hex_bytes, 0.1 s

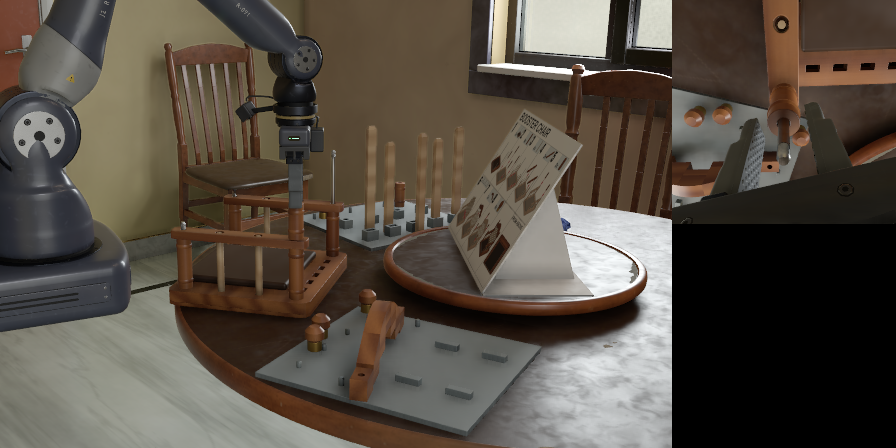R -62 333 1343, 0 100 0, -1 0 100, 35. Base. Camera 535, 0 27 96, 100 -1 0

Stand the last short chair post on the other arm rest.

8077FF71C800800800AF0800800800
